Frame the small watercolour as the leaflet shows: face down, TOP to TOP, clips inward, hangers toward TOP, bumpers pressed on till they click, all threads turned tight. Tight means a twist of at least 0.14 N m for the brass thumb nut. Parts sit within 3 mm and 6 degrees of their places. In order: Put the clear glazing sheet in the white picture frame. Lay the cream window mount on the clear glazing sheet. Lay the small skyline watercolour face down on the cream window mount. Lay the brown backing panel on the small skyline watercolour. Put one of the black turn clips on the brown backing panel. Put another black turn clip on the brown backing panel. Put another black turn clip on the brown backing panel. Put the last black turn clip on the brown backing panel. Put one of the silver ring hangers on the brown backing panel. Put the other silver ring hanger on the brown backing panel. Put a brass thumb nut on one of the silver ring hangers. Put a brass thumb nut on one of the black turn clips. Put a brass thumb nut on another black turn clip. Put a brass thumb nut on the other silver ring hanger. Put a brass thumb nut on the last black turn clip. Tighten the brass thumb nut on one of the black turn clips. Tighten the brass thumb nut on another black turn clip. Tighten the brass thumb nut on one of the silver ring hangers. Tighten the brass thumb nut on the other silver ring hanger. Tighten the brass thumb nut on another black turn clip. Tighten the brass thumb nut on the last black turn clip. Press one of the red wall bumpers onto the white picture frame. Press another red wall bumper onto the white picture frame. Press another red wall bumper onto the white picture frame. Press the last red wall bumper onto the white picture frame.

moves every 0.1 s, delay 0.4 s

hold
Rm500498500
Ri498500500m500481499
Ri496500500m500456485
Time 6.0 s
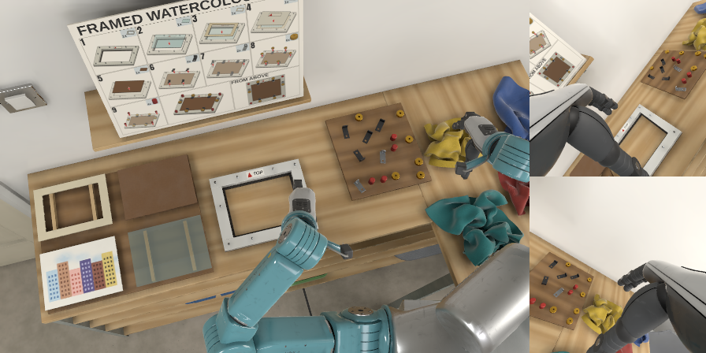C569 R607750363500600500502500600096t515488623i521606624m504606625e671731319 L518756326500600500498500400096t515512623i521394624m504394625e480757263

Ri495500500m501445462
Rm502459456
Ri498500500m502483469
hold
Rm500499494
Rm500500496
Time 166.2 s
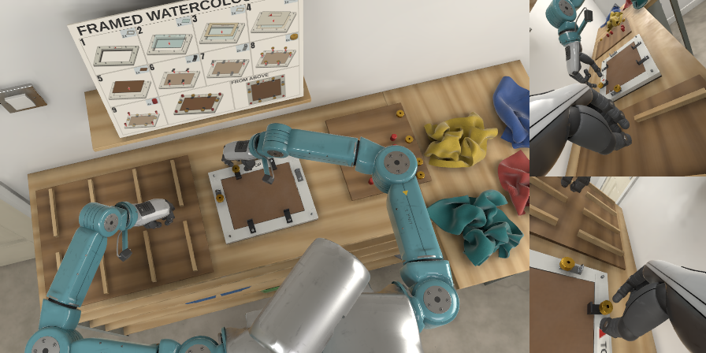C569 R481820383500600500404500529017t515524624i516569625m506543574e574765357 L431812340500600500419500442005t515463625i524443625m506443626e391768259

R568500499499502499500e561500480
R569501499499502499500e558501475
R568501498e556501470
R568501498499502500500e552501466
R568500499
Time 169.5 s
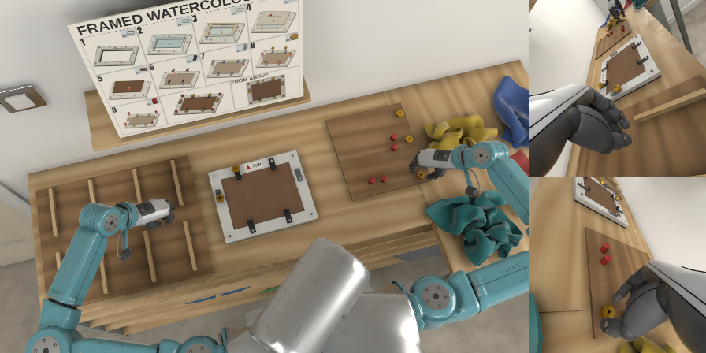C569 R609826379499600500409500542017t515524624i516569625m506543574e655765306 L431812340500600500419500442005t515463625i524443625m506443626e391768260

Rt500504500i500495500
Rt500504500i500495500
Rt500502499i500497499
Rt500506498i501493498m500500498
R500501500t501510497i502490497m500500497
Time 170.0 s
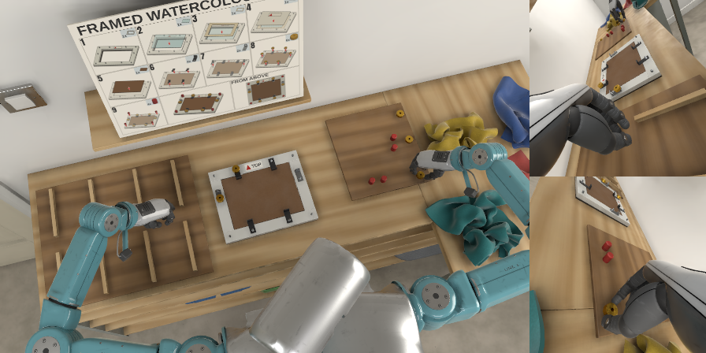C569 R609828379499600500409500542009t515529624i515565626m506543574e655765306 L431812340500600500419500442005t515463625i524443625m506443626e391768260

Rm500500497
Rt501511497i501490497m500500497
R500498500m500500497
R498487499m500500497
R494476498m500500497
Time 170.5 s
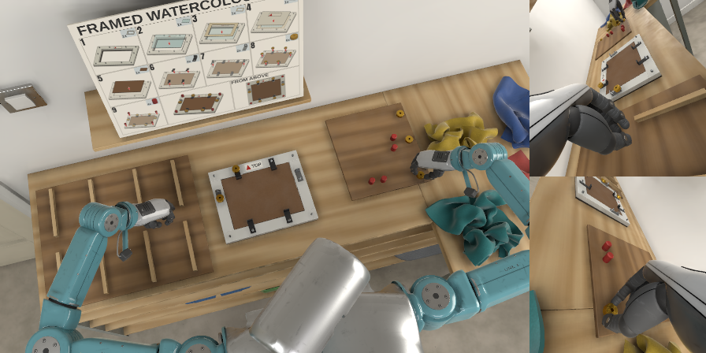C569 R609828379499600500409500542007t515531624i516562625m506543572e655765306 L431812340500600500419500442005t515463625i524443625m506443626e391768260

R480478493500499500500
R464485488m500500497
R449493483500498500500
R441498480500498500500t502510497m500500497
R437499479500498500500
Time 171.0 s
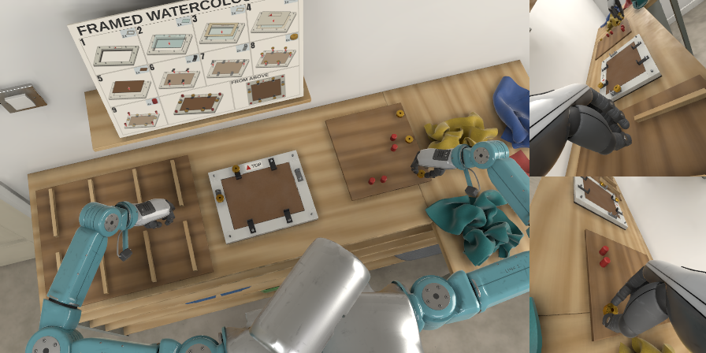C569 R607823378499600500409500542007t515531624i515562625m506544568e655764305 L431812340500600500419500442005t515463625i524443625m506443626e391768260

R436499478500498501500e488499529
R436500478500498501500m500501499
R436499478500498501500
R436500477499498501500
R436499479500498500500
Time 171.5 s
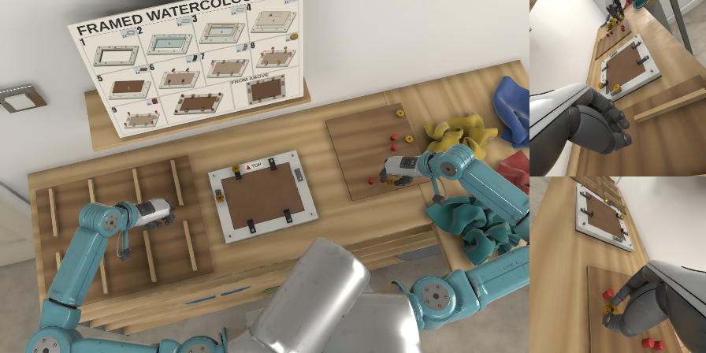C569 R581819370500600500408500539007t515531624i515562625m506544564e653765311 L431812339500600500419500442005t515463625i524443625m506443626e391768260

R436499479500498500500e455500548
R436500478500498501500e450500545
R437500478500498501500e443502541
R437499478500498501500e437504536
R436499478500498501500e433504530
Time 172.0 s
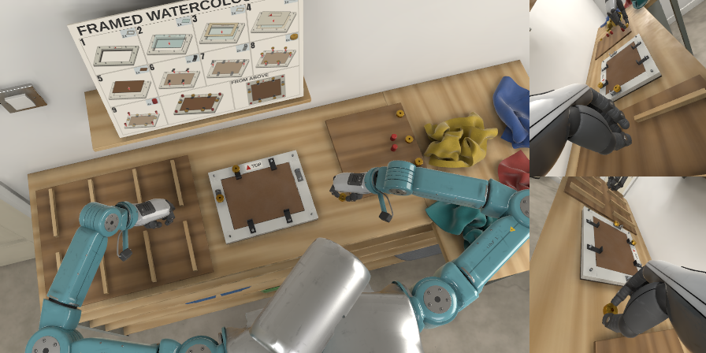C569 R547818358500600500406500535007t515531624i515562625m506545563e640765332 L431812340500600500419500442005t515463625i524443625m506443626e391768260

R437499478500498501500e430504522
R442500480500498500500e435503515
R449500482500498500500e443503508
R463503488e460504503
R478506493
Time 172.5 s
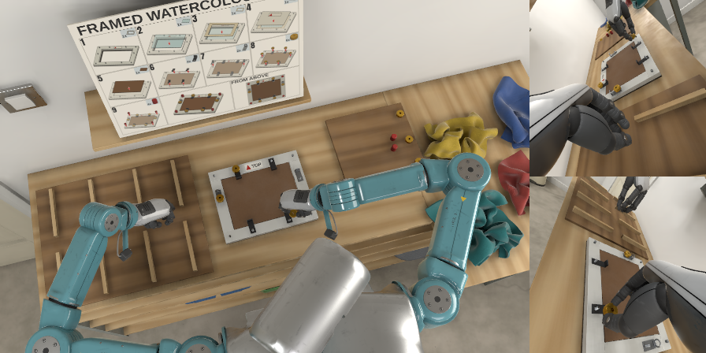C569 R513818347500600500405500531007t515531624i515562625m506545563e608766354 L431812340500600500419500442005t515463625i524443625m506443626e391768260

R491505497
R497502499500499501500
hold
hold
hold
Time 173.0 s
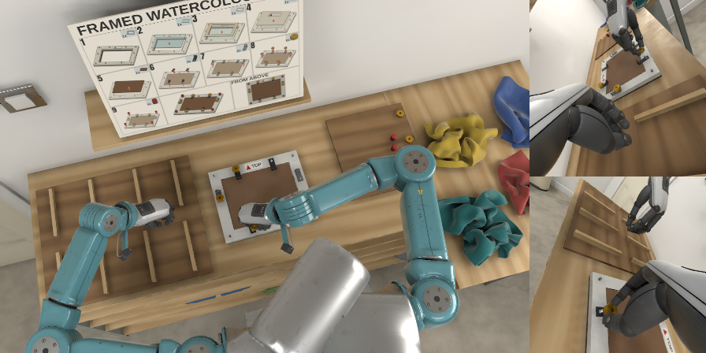C569 R490820339500600499404501529007t515531624i515562625m506545563e582768358 L431812339500600500419500442005t515463625i524443625m506443626e391768260

hold
R501500500
hold
hold
hold
R501503500
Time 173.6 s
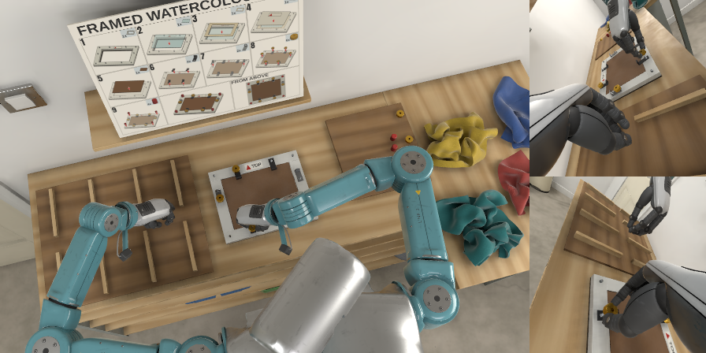C569 R489820339500600499404500528007t515531624i515562625m506545563e582768358 L431812340500600500419500442005t515463625i524443625m506443626e391768260

R501506500
R500507500
R498506501
R498505501
R500505500
hold
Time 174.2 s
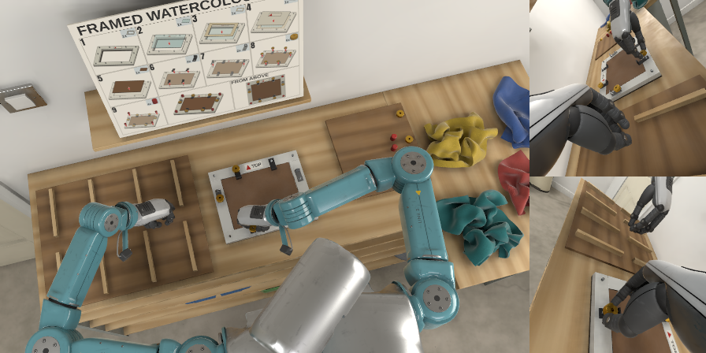C569 R490822339500600499404500528007t515531624i515562625m506545563e582769358 L431812340500600500419500442005t515463625i524443625m506443626e391768259

hold
hold
Rt501505499i501495499
Rt500501500i500499500
Rt500499500i500501500
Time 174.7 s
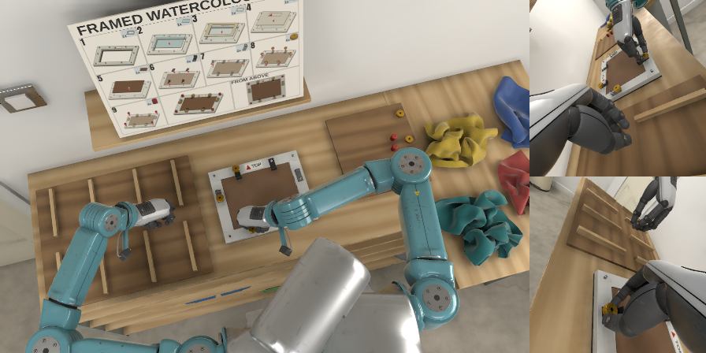C569 R490824339499600499404500528009t515530624i515562626m506545563e582771358 L431812340500600500419500442005t515463625i524443625m506443626e391768259

Rt500499500i500502500
Rt500498500i500502500
Rt500497500i500503500
Rt500495500i500505500m500500502
Rt500497500m500499507
Rm500500505
Rm500500503
Rm500500502
Rm500500502
R500498500m500500502
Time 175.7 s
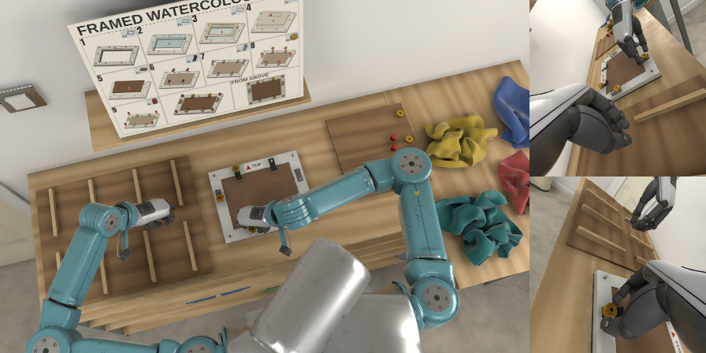C569 R489824339500600499404500528016t515525624i515568626m506544567e582771358 L431812340500600500419500442005t515463625i524443625m506443626e391768260

R500495500m500500502
R505491503501501500500m500500502
R513487508m500500502
R526488516500502500500m500500502
R541494525499504500500m500500502e547492496
R552499531500506500500e559494491
R556500533500506500500e561495484
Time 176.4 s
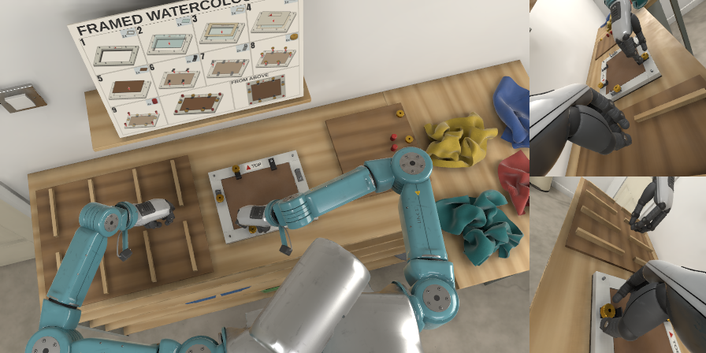C569 R490822339500600500404500529017t515525624i516569626m506544571e583770358 L431812339500600500419500442005t515463625i524443625m506443626e391768259

R557500534500506499500
R558500535500506499500
R559501535500506499500
R558500535500506500500
R558500535500506500500
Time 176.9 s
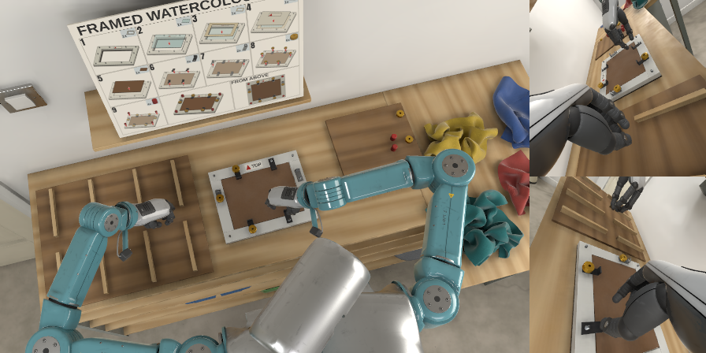C569 R512819352499600500407499536017t515525624i516569626m506544574e608766354 L431812340500600500419500442005t515463625i524443625m506443626e391768259

R558500535500506499500
R558500535500506499500
R558500535500506499500e522496476
R558500535500506500500e517497479
R558499535500506500500e513499483
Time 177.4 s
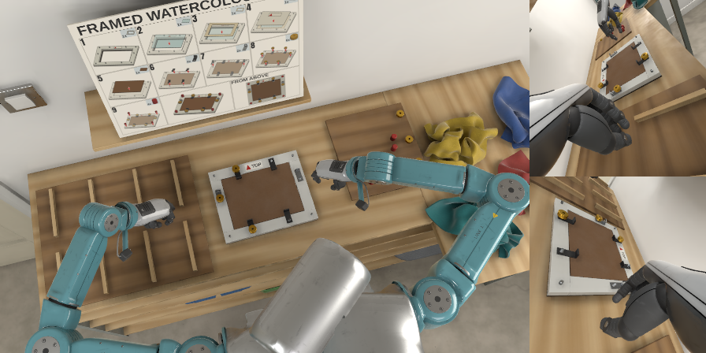C569 R543819371499600500411499546017t515525624i516569626m506544574e634765338 L431812339500600500419500442005t515463625i524443625m506443626e391768259

R558500535500506499500e508499489
R558500535501506499500
R555500533501505499500
R551500530500505499500
R539504523500504499500
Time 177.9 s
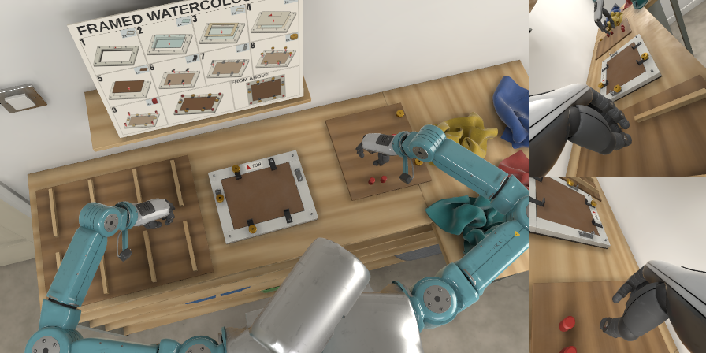C569 R574819389499600500417499556017t515525624i516569626m506544574e645765326 L431812340500600500419500442005t515463625i524443625m506443626e391768259

R523510514
R510511506500501499500
R503506502
hold
hold
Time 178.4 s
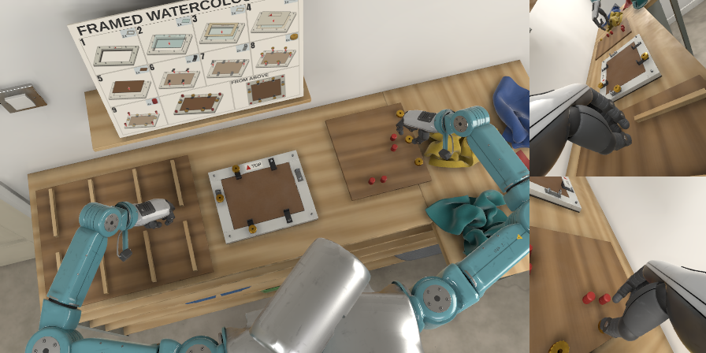C569 R601819405500600500422500563017t515525624i516569626m506544574e646765325 L431812340500600500419500442005t515463625i524443625m506443626e391768259

hold
R499506501
R499512502
R499514501500500501500
R500512500t500502500i500497500
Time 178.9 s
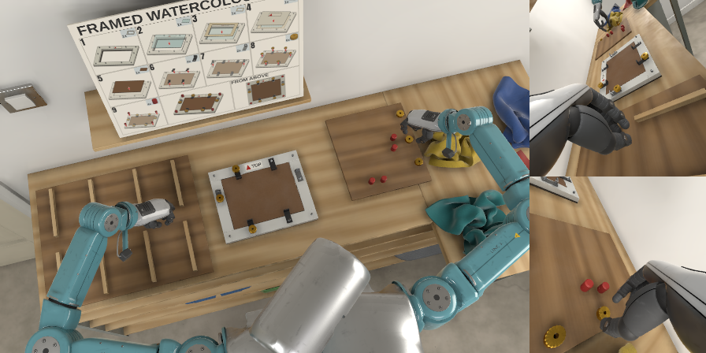C569 R604822406500600500423500564017t515525624i516569626m506544574e645766326 L431812339500600500419500442005t515463625i524443625m506443626e391768259

R500507500t500504500i500494500
Rt500504500
Rt500504500i500494500
Rt500504500i500494500
Ri501494500
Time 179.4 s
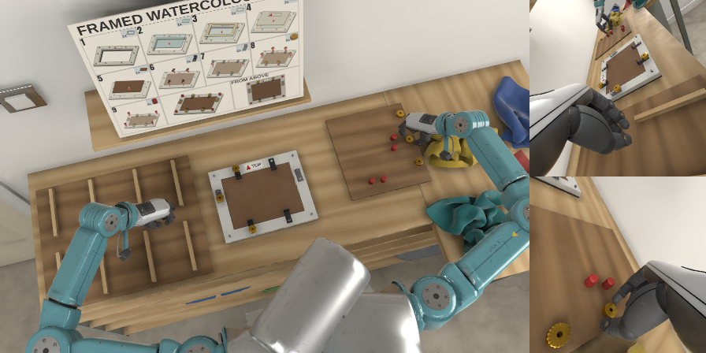C569 R604827407500600500423500564015t515526624i516568626m506544574e645768326 L431812340500600500419500442005t515463625i524443625m506443626e391768260

Rt500502500i500496499
Rt500506498i501493497m500500498
Rt501510497i502490496m500500497
Rt501511497m500500497
Rt501511497i501490497m500500497
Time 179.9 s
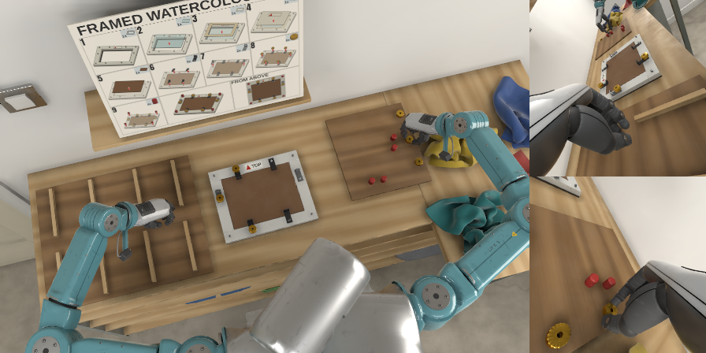C569 R603828407500600500423500564008t515529625i516561626m506544574e644768326 L431812340500600500419500442005t515463625i524443625m506443626e391768260

Rm500500497
R499498500m500500497
R498487499m500500497
R495477496
R484478488501499500500i502489497m500500497
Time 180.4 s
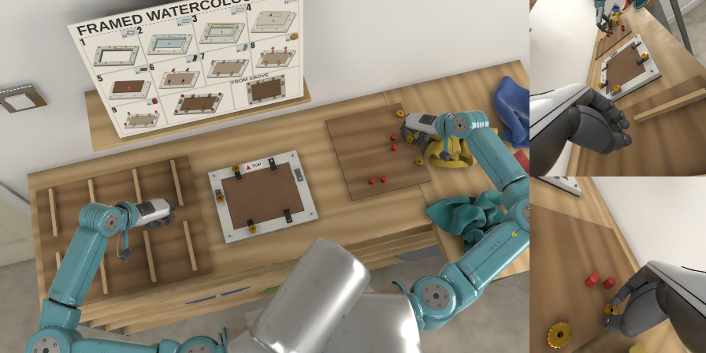C569 R604828407500600500423500564007t515530624i516560625m507544570e644768326 L431812340500600500419500442005t515463625i524443625m506443626e391768260

R471485480500497500500
R458492472500494500500m500500497e503494496
R450497466500493500500
R447500463500493500500
R446501462499493500500
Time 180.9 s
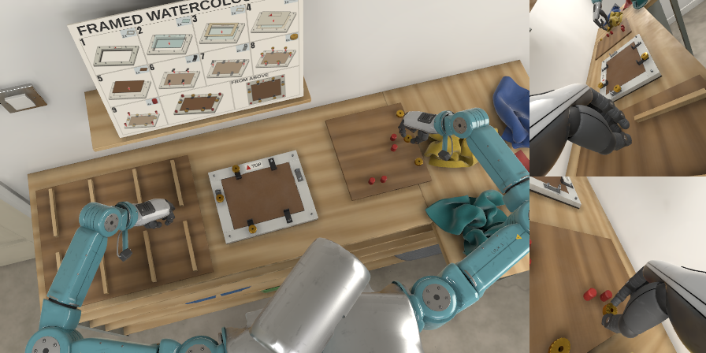C569 R599820403500600501422499563007t515530624i516560626m507544566e646766325 L431812339500600500419500442005t515463625i524443625m506443626e391768259

R445500462499493500500
R445500462500493501500
R446500463500492501500e484498520
R446500463500492501500e481497523
R446499463500493500500e473499528
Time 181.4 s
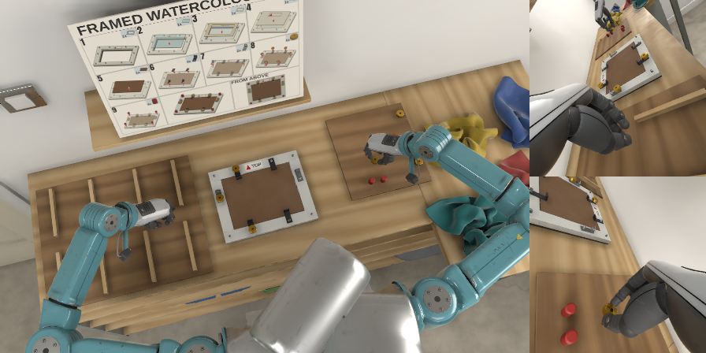C569 R572819385500600500415500553007t515530624i516560626m507544563e646765325 L431812340500600500419500442005t515463625i524443625m506443626e391768260

R446500462499493500500e469501530
R446500463499493500500e462502532
R447500463500493501500e459502530
R451500466500494501500
R457500470500494501500
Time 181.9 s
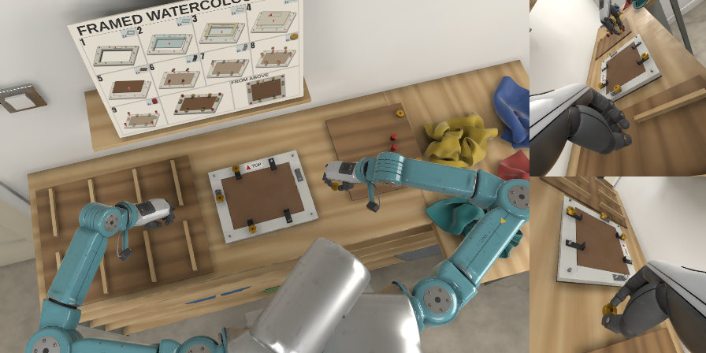C569 R543819365500600501409500541007t515530624i516560626m507544563e637764336 L431812339500600500419500442005t515463625i524443625m506443626e391768260

R469504479500496500500
R482507487500497500500
R492505494
hold
hold
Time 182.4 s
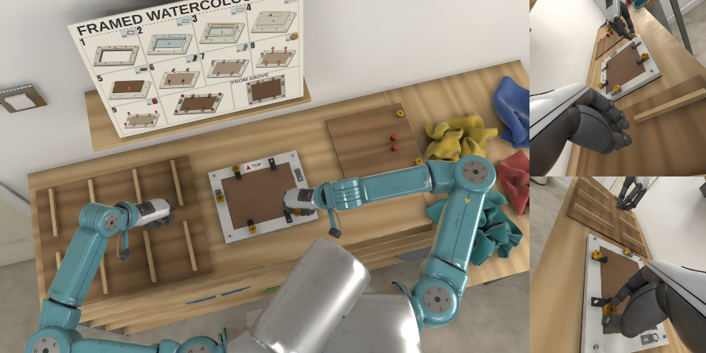C569 R517819348500600501405500530007t515530624i516560626m507544563e615766351 L431812339500600500419500442005t515463625i524443625m506443626e391768260

hold
R501502500
R501504500
R500505501
R499505502
R499505501
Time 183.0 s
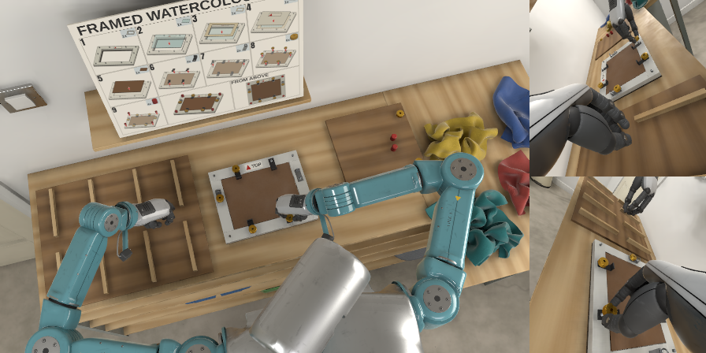C569 R514821346500600501404500529007t515530624i516560626m507544563e609768353 L431812340500600500419500442005t515463625i524443625m506443626e391768259

R500504500
R500503500
R500501500
hold
hold
